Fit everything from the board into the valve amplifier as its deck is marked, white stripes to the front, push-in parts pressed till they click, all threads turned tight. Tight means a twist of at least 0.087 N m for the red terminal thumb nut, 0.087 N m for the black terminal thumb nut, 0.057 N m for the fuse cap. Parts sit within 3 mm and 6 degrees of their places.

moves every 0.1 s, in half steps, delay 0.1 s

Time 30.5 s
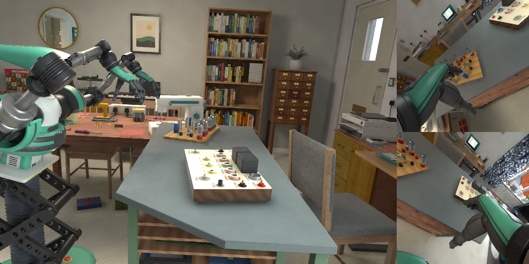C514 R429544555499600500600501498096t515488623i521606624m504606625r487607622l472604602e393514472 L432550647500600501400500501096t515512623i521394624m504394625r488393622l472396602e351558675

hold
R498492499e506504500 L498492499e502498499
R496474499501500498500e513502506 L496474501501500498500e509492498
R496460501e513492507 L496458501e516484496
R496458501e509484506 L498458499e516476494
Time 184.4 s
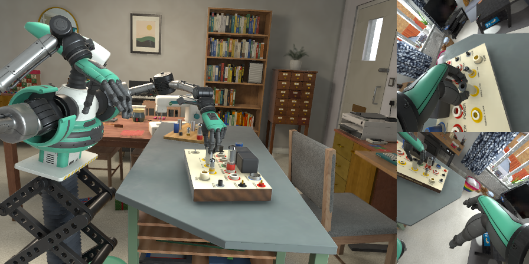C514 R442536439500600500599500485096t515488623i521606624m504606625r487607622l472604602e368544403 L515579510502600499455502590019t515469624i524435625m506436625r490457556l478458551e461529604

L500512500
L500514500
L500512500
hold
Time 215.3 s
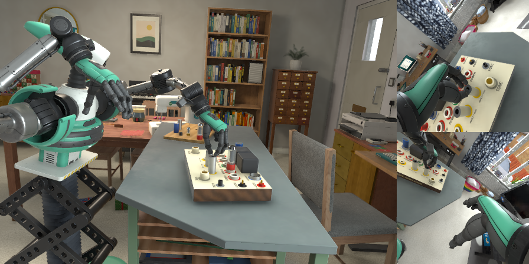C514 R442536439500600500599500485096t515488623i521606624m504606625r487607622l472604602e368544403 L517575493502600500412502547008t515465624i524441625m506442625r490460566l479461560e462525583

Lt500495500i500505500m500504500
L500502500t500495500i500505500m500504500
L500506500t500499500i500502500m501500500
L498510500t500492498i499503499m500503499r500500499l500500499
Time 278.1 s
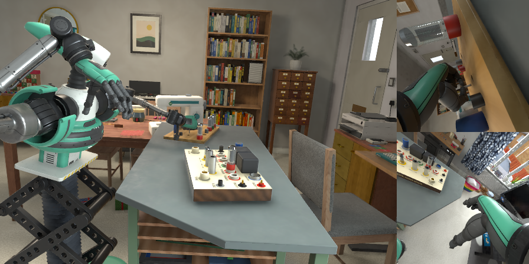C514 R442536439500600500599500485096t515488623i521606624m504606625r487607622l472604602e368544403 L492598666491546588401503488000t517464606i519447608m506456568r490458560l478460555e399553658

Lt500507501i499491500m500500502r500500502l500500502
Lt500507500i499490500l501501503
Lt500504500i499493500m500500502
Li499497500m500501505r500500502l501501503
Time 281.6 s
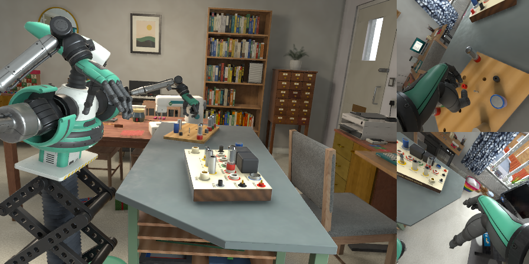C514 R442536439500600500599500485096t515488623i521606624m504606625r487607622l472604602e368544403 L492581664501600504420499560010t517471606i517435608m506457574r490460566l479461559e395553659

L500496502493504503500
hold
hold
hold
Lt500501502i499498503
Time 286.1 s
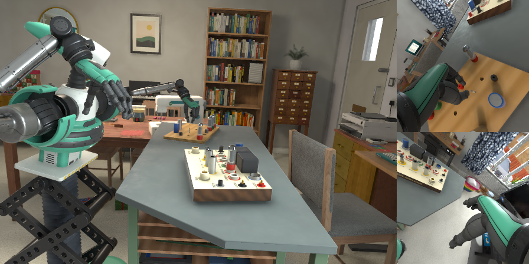C514 R442536439500600500599500485096t515488623i521606624m504606625r487607622l472604602e368544403 L492586664500600500422500562006t515468624i515439625m506456574r490460566l478461560e397553659

L500512500
L500510500
L500508500e502508498
L500508500
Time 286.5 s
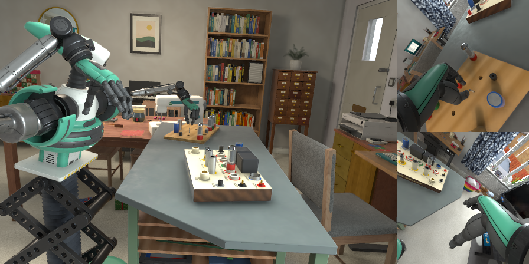C514 R442536439500600500599500485096t515488623i521606624m504606625r487607622l472604602e368544403 L492588664500600500422500562006t515468624i515439625m506456574r490460566l478461560e396553659

L500508500
L500508500
L498506500
L498504500
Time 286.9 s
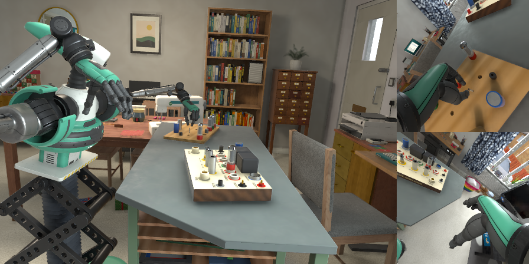C514 R442536439500600500599500485096t515488623i521606624m504606625r487607622l472604602e368544403 L492590664500600500422500562006t515468624i515439625m506456574r490460566l478461560e396554658

L500504500
hold
hold
L500500500
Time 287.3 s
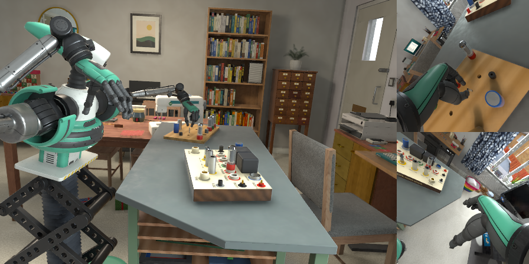C514 R442536439500600500599500485096t515488623i521606624m504606625r487607622l472604602e368544403 L491591664500600500422500562006t515468624i515439625m506456574r490460566l478461560e396554658

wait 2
L500506500
L500514500t500497500i500502500
L500520500t500495500i500504500
L500520500i500504500
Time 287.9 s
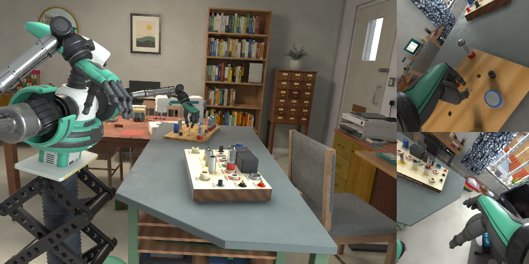C514 R442536439500600500599500485096t515488623i521606624m504606625r487607622l472604602e368544403 L492593664500600500422500562004t515467624i515439625m506456574r490460566l478461560e396554658

L500514500t500496500i500505500
L500508500t500496500i500505500
Lt500496500i501505500
Lt500499499i500502499
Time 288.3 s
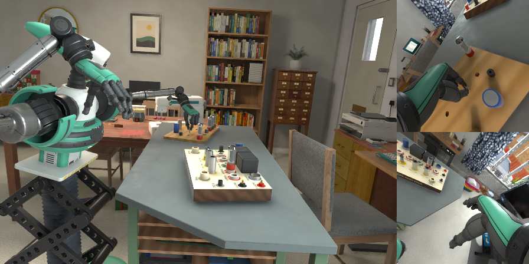C514 R442536439500600500599500485096t515488623i521606624m504606625r487607622l472604602e368544403 L492596664500600500422500562000t515462625i516444626m506456574r490460566l478461560e396555658

Lt501495498i501506498m500500498r500500498l501500498
Lm500500497r500500497
Lt501494498i501506498m500500497l501500497
Lm500500497r500500497
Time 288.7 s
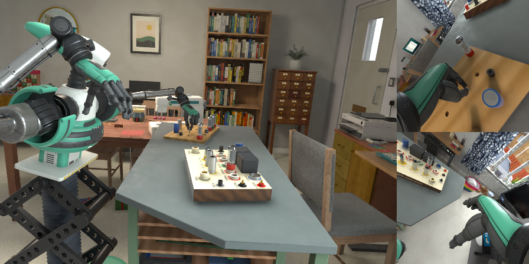C514 R442536439500600500599500485096t515488623i521606624m504606625r487607622l472604602e368544403 L492596664500600500422500562000t515462624i516445626m506456572r490460564l479461558e396555658

Lm500500497r500500497l500500498
Lm500500497r500500497l500500498
hold
Lm500500497r500499498l500499498
hold
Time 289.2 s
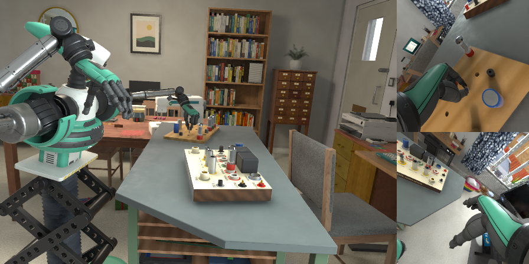C514 R442536439500600500599500485096t515488623i521606624m504606625r487607622l472604602e368544403 L492596664500600500422500562000t515462624i516445625m506456568r490460560l479461555e395555658

hold
L500498500
L500496500
L500492500
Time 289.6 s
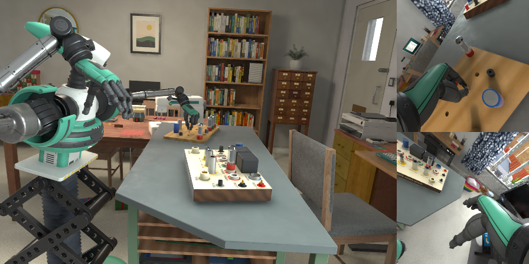C514 R442536439500600500599500485096t515488623i521606624m504606625r487607622l472604602e368544403 L492596664500600500422500562000t515462624i516445625m506456566r490459559l479460554e395555658

L500490500
hold
hold
hold
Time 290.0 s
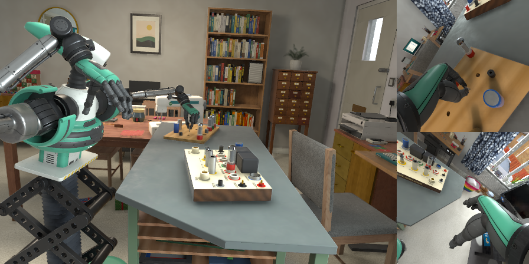C514 R442536439500600500599500485096t515488623i521606624m504606625r487607622l472604602e368544403 L492595664500600500422500562000t515462624i516445625m506456566r490459559l479460554e396554658

L498484498
L500466492
L503448478
L507438459
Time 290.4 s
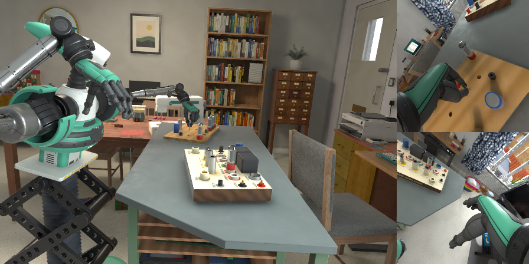C514 R442536439500600500599500485096t515488623i521606624m504606625r487607622l472604602e368544403 L492590663500600500422500562000t515462624i516445625m506456566r490459559l479460554e396554658

L511440433
L512450412
L515462399
L516472393
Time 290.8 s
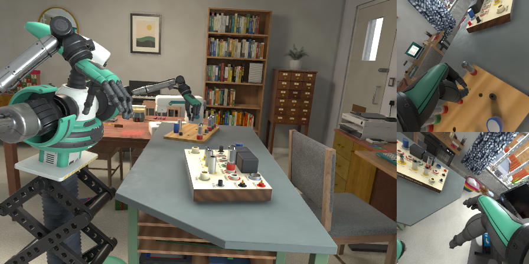C514 R442536439500600500599500485096t515488623i521606624m504606625r487607622l472604602e368544403 L494578648500600500422500562000t515462624i516445625m506456566r490459559l479460554e397553658

L517482391
L517488391
L517492391
L517494391
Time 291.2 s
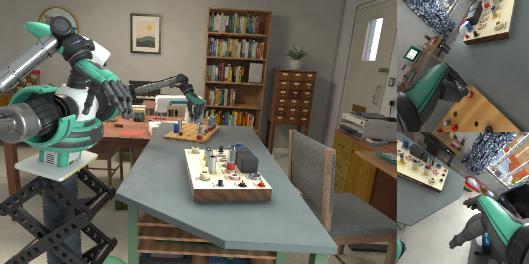C514 R442536439500600500599500485096t515488623i521606624m504606625r487607622l472604602e368544403 L498574624500600500422500562000t515462624i516445625m506456566r490459559l479460554e402550658

L517494391
L517492389
L517492389
Re500502500 L517492391500500500500e560472479
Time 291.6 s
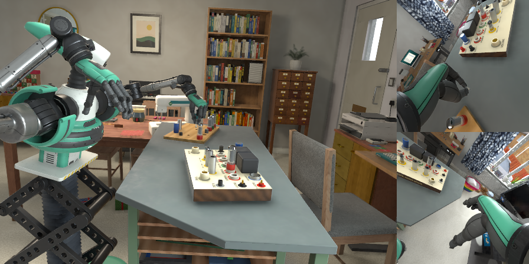C514 R442536439500600500599500485096t515488623i521606624m504606625r487607622l472604602e368544403 L502573601500600500422500562000t515462624i516445625m506456566r490459559l479460554e412547656

L517494391e564466473
L517492391
L515494391
L517492391
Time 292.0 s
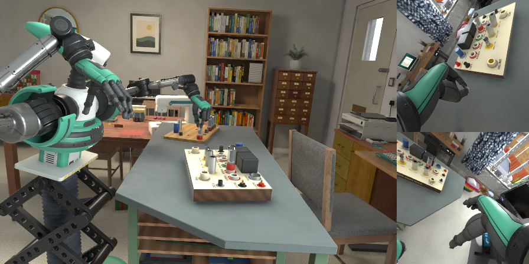C514 R442536439500600500599500485096t515488623i521606624m504606625r487607622l472604602e368544403 L506572577500600500422500562000t515462624i516445625m506456566r490459559l479460554e426540650

L517492391e565466447
L517494391e566462437
L517492391
L517492391
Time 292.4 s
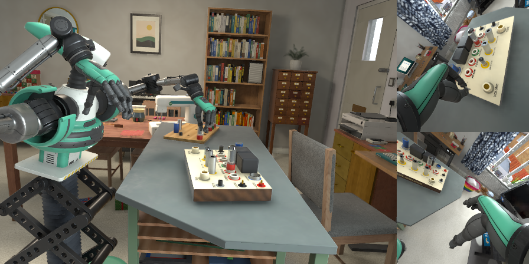C514 R442536439500600500599500485096t515488623i521606624m504606625r487607622l472604602e368544403 L510570553500600500422500562000t515462624i516445625m506456566r490459559l479460554e440533639

L517492389
L517492391
L517492391e545480412
L517492391e538478406
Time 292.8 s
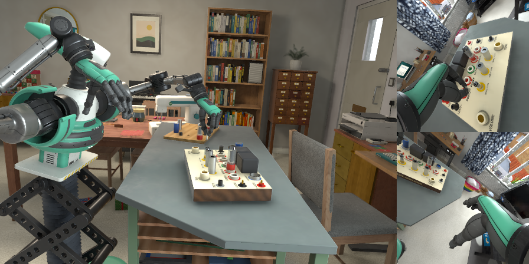C514 R442536439500600500599500485096t515488623i521606624m504606625r487607622l472604602e368544403 L513568530500600500422500562000t515462624i516445625m506456566r490459559l479460554e453528622

L517492391e533484401
L515494391498500500500e527492400
L517494391e520494394
L519492391
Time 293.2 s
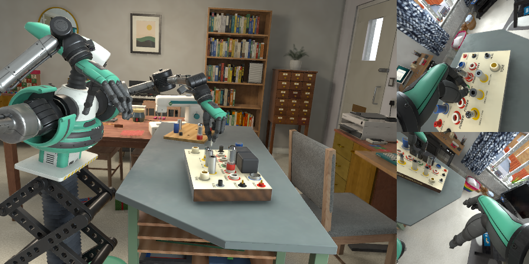C514 R442536439500600500599500485096t515488623i521606624m504606625r487607622l472604602e368544403 L517567506500600500422500562000t515462624i516445625m506456566r490459559l479460554e460525600

L517500391
L517506391
L518516395
L518526404
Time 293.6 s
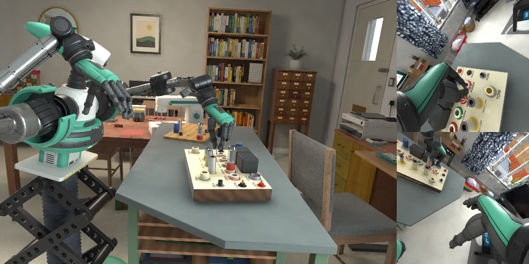C514 R442536439500600500599500485096t515488623i521606624m504606625r487607622l472604602e368544403 L521568482500600500422500562000t515462624i516445625m506456566r490459559l479460554e462527575

L515540425
L510550449
L508546475
L506534493
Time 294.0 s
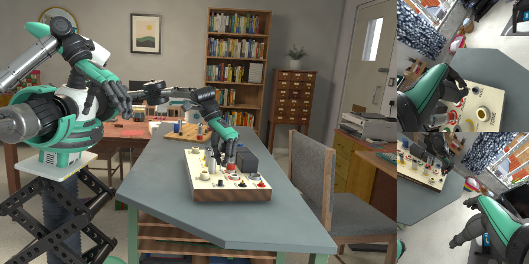C514 R442536439500600500599500485096t515488623i521606624m504606625r487607622l472604602e368544403 L523577467500600500422500562000t515462624i516445625m506456566r490459559l479460554e457535554

L503518503
L500506502500500500500
hold
hold
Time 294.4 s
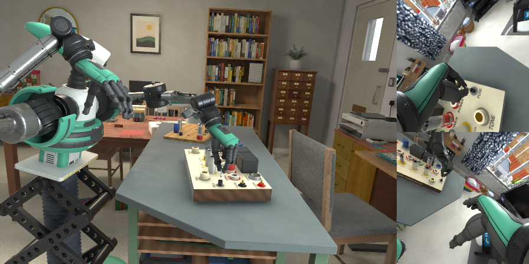C514 R442536439500600500599500485096t515488623i521606624m504606625r487607622l472604602e368544403 L523580467500600500422500562000t515462624i516445625m506456566r490459559l479460554e457537553

L500502502498500498500
L498506502e507510514
L498508502498500498500e507514514
L498508502499500496500e507510514
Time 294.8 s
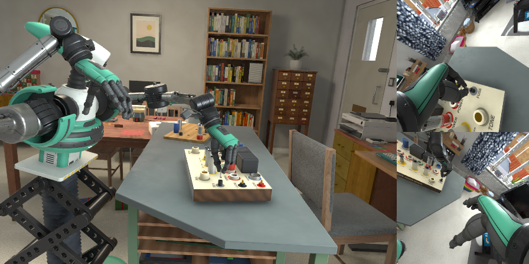C514 R442536439500600500599500485096t515488623i521606624m504606625r487607622l472604602e368544403 L523581467501600499422502562000t515462624i516445625m506456566r490459559l479460554e458538555

L500504502
hold
hold
hold
L498500498
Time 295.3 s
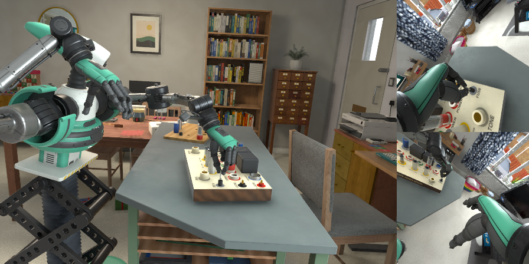C514 R442536439500600500599500485096t515488623i521606624m504606625r487607622l472604602e368544403 L523582467503600499422503562000t515462624i516445625m506456566r490459559l479460554e459539556

hold
L498502498
L500502500
L500502500
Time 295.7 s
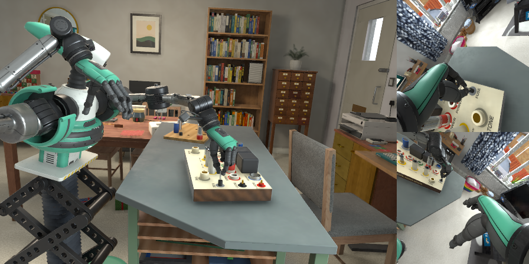C514 R442536439500600500599500485096t515488623i521606624m504606625r487607622l472604602e368544403 L523582467503600499422503562000t515462624i516445625m506456566r490459559l479460554e459539556

L500504502
L500504502
L500504500
L500504500
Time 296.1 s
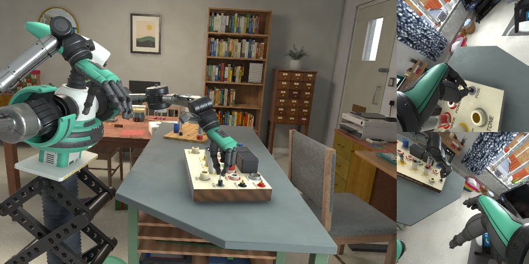C514 R442536439500600500599500485096t515488623i521606624m504606625r487607622l472604602e368544403 L523583467503600499422503562000t515462624i516445625m506456566r490459559l479460554e459540556

L498506500
hold
L500504500
hold
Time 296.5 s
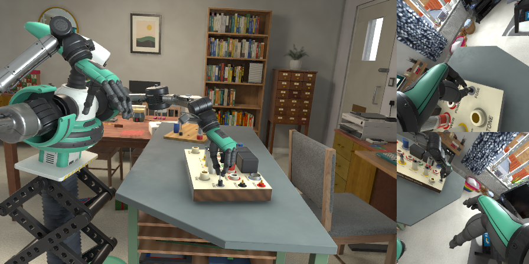C514 R442536439500600500599500485096t515488623i521606624m504606625r487607622l472604602e368544403 L523583467503600499422503562000t515462624i516446625m506456566r490459559l479460554e459540556

hold
L500500500
L500496500
L498496500501500496500
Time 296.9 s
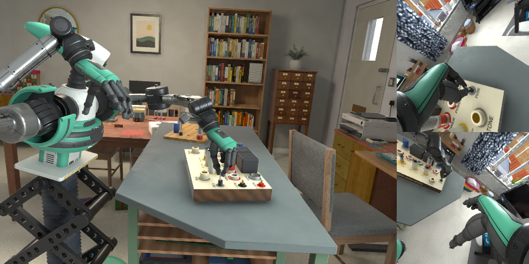C514 R442536439500600500599500485096t515488623i521606624m504606625r487607622l472604602e368544403 L523583467503600499422503562000t515462624i516446625m506456566r490459559l479460554e459540556

L498496500504500493500
L498494502504500491500
L498494500504500493500
hold
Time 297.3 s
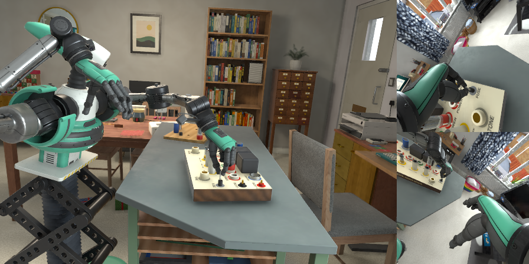C514 R442536439500600500599500485096t515488623i521606624m504606625r487607622l472604602e368544403 L523582467508600501422506563000t515462624i516446625m506456566r490459559l479460554e459539557

hold
hold
L500500502494500501500
L499500504489500502500
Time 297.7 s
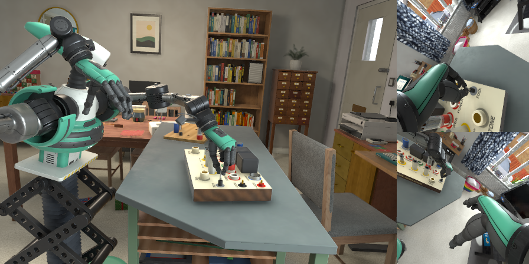C514 R442536439500600500599500485096t515488623i521606624m504606625r487607622l472604602e368544403 L523582467509600501422506562000t515462624i516446625m506456566r490459559l479460554e459538556

hold
L500502502
L500504500498500500500
L500504500
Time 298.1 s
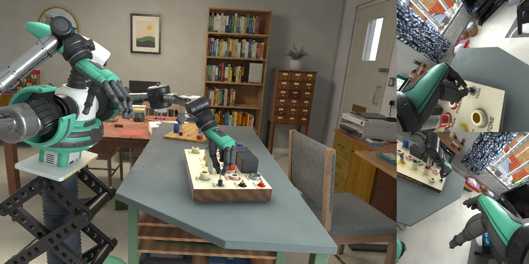C514 R442536439500600500599500485096t515488623i521606624m504606625r487607622l472604602e368544403 L523583467508600497422508562000t515462624i516446625m506456566r490459559l479460554e461539560

L500504502500500500500
L500504502
L500504500t502495499r499499500
L500504500
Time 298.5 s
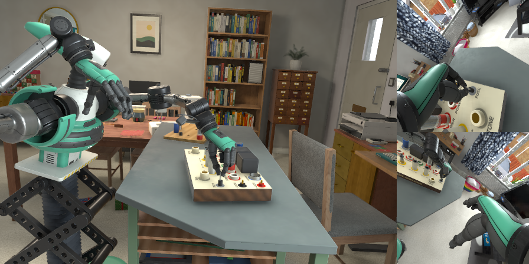C514 R442536439500600500599500485096t515488623i521606624m504606625r487607622l472604602e368544403 L523583467508600496422509562000t515462624i516446625m506456566r490459559l479460554e461539560

hold
hold
hold
L500500500502500502500
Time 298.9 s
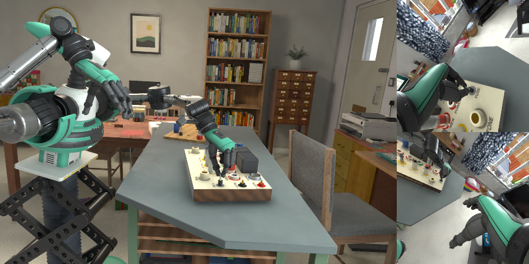C514 R442536439500600500599500485096t515488623i521606624m504606625r487607622l472604602e368544403 L523584467508600496422509562000t516462624i516446625m506456566r490458559l478460554e461540560

L502500498503500505500
L500504498503500505500
L498508500
L500510500
